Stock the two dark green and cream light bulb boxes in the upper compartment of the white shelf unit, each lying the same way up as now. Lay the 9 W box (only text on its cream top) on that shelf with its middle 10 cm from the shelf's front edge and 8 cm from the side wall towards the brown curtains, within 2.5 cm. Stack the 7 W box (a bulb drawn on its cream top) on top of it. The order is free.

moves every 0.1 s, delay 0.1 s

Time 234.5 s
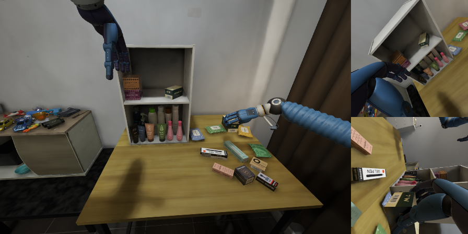C527 R585599418470578554405480477067t514502644i523584642m506583642r490584638e677571290 L460515349500600500507500400116t515527639i523389642m506389642r490388637e349505294

R456468481500508500500
R456468482500508500500
R456468483500507501500
R455468484500507501500e491483516
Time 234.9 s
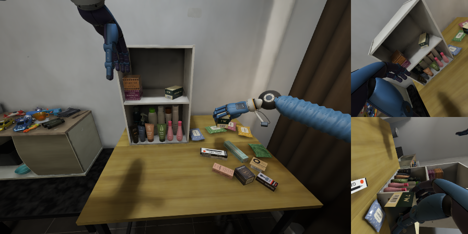C527 R567587411477579557403480489067t514502644i523584642m506583642r490584638e677564292 L460515349500600500507500400116t515527639i523389642m506389642r490388637e349505294

R455467485500508500500e488481520
R455465486501508500500e485481523
R455467487500508500500
R456466489500508500500
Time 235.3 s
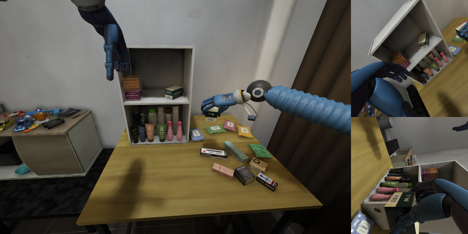C527 R548573405484578560402479501067t514502644i523584642m506583642r490584638e672557300 L460515349500600500507500400116t515527639i523389642m506389642r490388637e349505294

R455466490500508500500t501508501i500493500r499498500
R455466491500508500500e472478532
R455466494501508500500e468476533
R455465497501508500500e464477534
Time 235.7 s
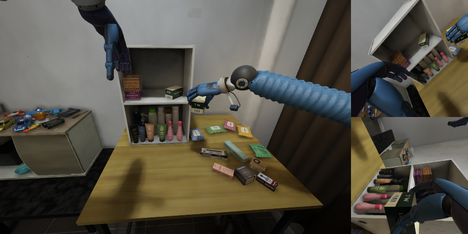C527 R530560401491579561403479513067t515501643i523584642m506583642r489583638e662548312 L460515349500600500507500400116t515527639i523389642m506389642r490388637e349504294

R454466503500508501500e459476535
R455467509500508501500 Le500500500
R458470518501508500500
R462473526501508500500
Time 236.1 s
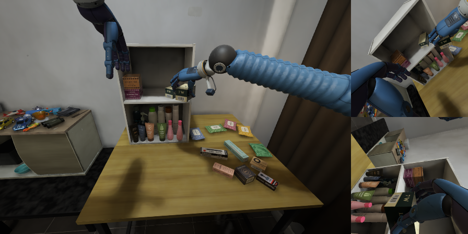C527 R511545403498579561405479525067t515501643i523584642m506583642r489583638e646535326 L460515349500600500507500400116t515527639i523389642m506389642r490388637e350504293

R470482536501508500500
R478487545501507500500
R487494551501506500500e466497519
R494500553501504500500
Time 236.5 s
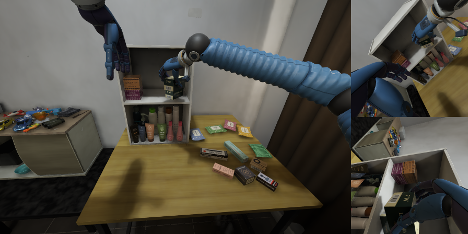C527 R498537418506579561409479535067t515501643i523584642m506583642r489583638e628530337 L460515349500600500507500400116t515527639i523389642m506389642r490388637e350504293

R501503551501502500500
R505507546501501500500
R506511535
R505514523t499508501i500494499m500497500r501498500e493512506
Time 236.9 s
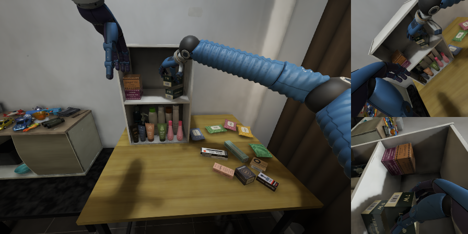C527 R496539440509579561410479539067t515501643i523584642m506583642r489583638e617531343 L460515349500600500507500400116t515527639i523389642m506389642r490388637e350504293

R504512512e497507503
R503509505
R502504501
hold
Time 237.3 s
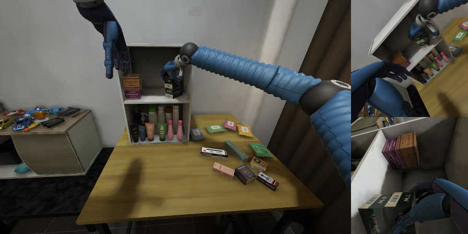C527 R497544446509579561410479539068t514501643i523584642m506583642r489584638e616533344 L460514348500600500507500400116t515527639i523389642m506389642r490388637e350504293

hold
hold
hold
R502499498
hold
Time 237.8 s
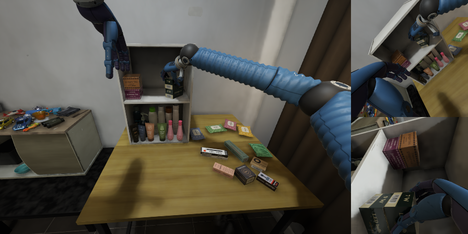C527 R497545447509578562410479539068t514501643i523584642m506583642r489584638e616534344 L460514348500600500507500400116t515527639i523389642m506389642r490388637e350504293

R502499499
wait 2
Rt500507502i499495500r500498500
Rt500503501i500498500m500499500r500499500
Rt500499500i500501500m500501500r500501500
hold
Rt500499500i500501500m500501500r500501500
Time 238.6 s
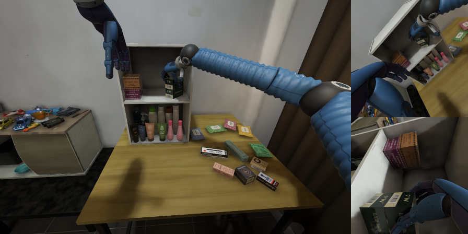C527 R497545447508578562410479539070t514500643i523585642m506584642r489584638e616534344 L460514348500600500507500400116t515527639i523389642m506389642r490388637e350504293

Rt500499500i500501500m500501500r500501500
Rt500498499i500503500m500503500r500503500
Rt500493498i500506500m500506500r500506500
Ri500505500m500505500
Ri500502500
R500498498t501499500
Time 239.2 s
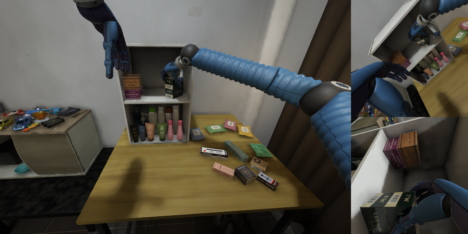C527 R497545447509578561410479539082t514493641i523591642m506590642r489590638e616534344 L460514348500600500507500400116t515527639i523389642m506389642r490388637e350504293

R498495494i500499500
R494491490
R489487483
R485484477
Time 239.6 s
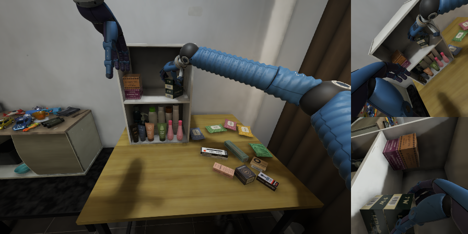C527 R496543445509578561410479539083t515492641i523591642m506591642r489591638e616533344 L460514348500600500507500400116t515527639i523389642m506389642r490388637e350504293

R487484467
R491487458t500499500i500502500m500501500r500502499e506491495
R498492452t500496503i500505500m500505500r500505499e513492492
R502495450t500495502i500508500m500508500r500508500e516495491
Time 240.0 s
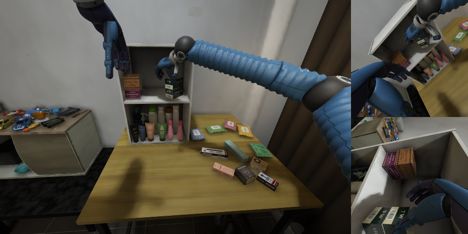C527 R491538431509578562410479539084t515492641i523591642m506591642r489591638e617529342 L460515348500600500507500400116t515527639i523389642m506389642r490388637e350504293

R504498450t500490499i500510500m500510500r500510500e516497491
R505499452t500490497m500508500
R504499457
R504498464
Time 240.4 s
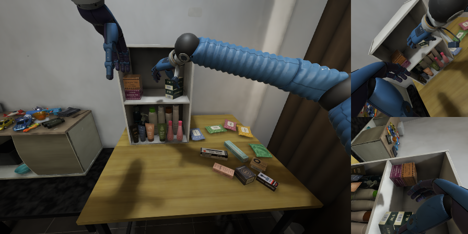C527 R492538411508578562410478539104t515483642i523602643m506602643r489602637e624527338 L460515349500600500507500400116t515527639i523389642m506389642r490388637e350504293

R502498473
R502498482
R501499491
hold
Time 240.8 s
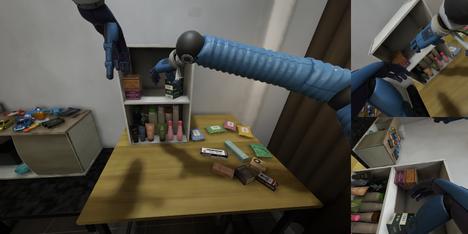C527 R493538399508578562410479539108t515480641i523602642m506603642r489603637e627526336 L460515349500600500507500400116t515527639i523389642m506389642r490388637e350504293

hold
R501498499
hold
hold
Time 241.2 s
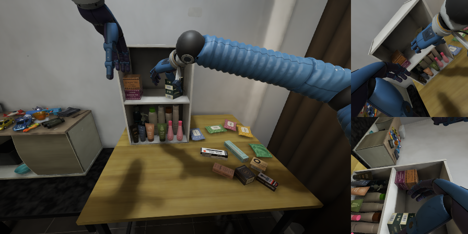C527 R493538398509578562410479539108t515480641i523602642m506603642r489603637e627526336 L460515349500600500507500400116t515527639i523389642m506389642r490388637e350504293

hold
R500498498
hold
hold
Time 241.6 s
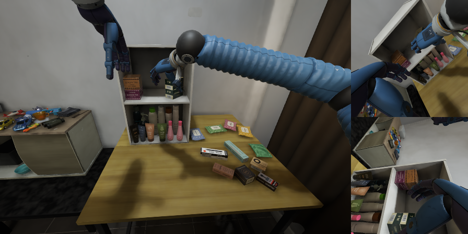C527 R493538398509578561410479539108t515480641i523602642m506603642r489603637e627526336 L460515349500600500507500400116t515527639i523389642m506389642r490388637e350504293

R501498499
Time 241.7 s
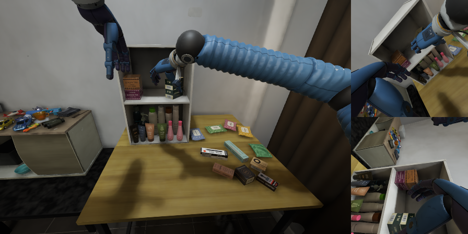C527 R493538398509578561410479539108t515480641i523602642m506603642r489603637e627526336 L460515349500600500507500400116t515527639i523389642m506389642r490388637e350504293

hold
hold
hold
hold
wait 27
done
